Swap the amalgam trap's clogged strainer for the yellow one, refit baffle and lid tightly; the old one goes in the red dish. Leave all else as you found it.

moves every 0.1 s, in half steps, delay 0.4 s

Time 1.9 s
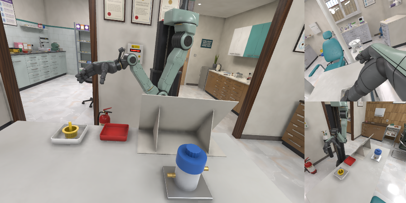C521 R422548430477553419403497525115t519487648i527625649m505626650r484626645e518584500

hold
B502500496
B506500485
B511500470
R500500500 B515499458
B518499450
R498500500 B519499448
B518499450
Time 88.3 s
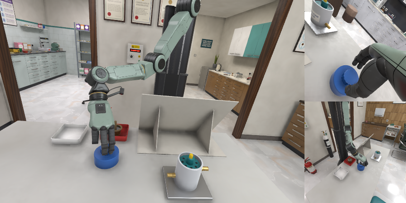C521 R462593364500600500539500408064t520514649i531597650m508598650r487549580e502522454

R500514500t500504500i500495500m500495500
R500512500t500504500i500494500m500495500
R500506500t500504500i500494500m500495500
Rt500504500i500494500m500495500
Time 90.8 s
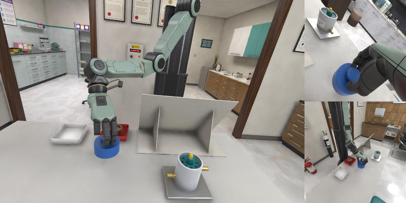C521 R464583364499600500548500413038t519525648i531583650m507583649r487551568e502521453

R594468481500472498500
R596470488500472498500
R599472492502472498500
R599474492502472500500
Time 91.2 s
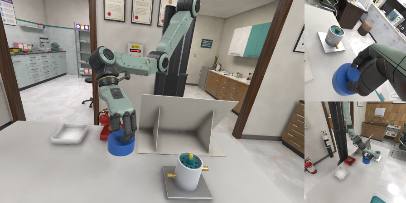C521 R481574356499600500567501425038t519525648i531583650m507583649r487551568e507519446

R600476487500472500500
R599480484500472498500
R596482480502472498500
R594486479502474498500
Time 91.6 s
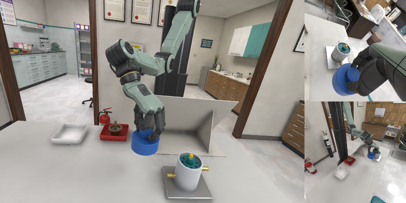C521 R503567353499600500581501441038t519525648i531583650m507583649r487551568e514520443

R585490478500476498500
R560500484500482500500
R535508492500488500500
R514506497
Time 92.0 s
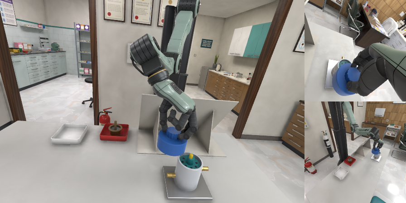C521 R525562350499600500592501461038t519525648i531583650m507583649r487551568e522518437

R502502500
hold
hold
R500518500500492498500
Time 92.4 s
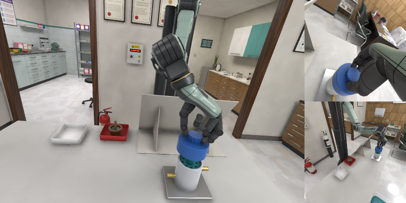C521 R539562346499600501597501474038t519525648i531583650m507583649r487551568e528515432

R500534500500484498500
R500536500500484498500
R500528498498488500500
R500524500498492500500
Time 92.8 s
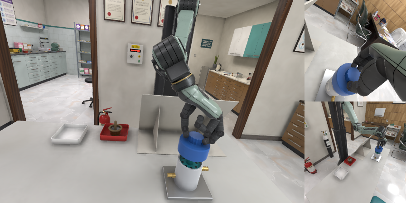C521 R539563346499600500597501475038t519525648i531583650m507583649r487551568e528515432

R500518502500494500500
R500510502500500500500
R500502500500510500500
R500502500500534500500t505533491i497482495m500485495r500501500
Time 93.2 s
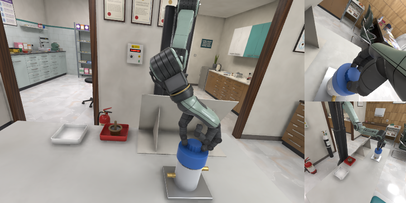C521 R539570346500600500599500485038t519525648i531583650m507583649r487551568e527512429

R500502500500556500500
R498502502500568500500
R498502500500574500500
R500502500498574500500
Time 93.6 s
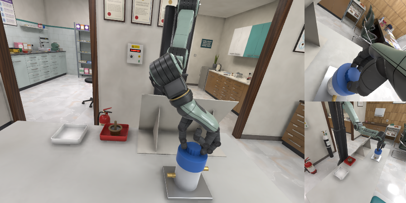C521 R539573346500600500599500485038t518526648i531583650m507583650r487551568e527512429

R500502502498572500500
R500502502500570500500
R500502500500568500500
R500502500498566500500
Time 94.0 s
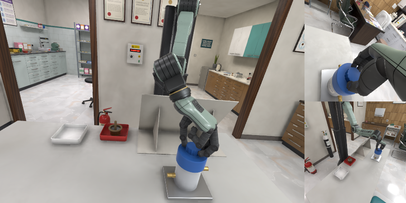C521 R539573346500600500580500440039t519526648i530584650m508583650r487552568e530524443

R500502502498564500500
R498502500500564500500
R500502500500562502500
R500502502500562502500
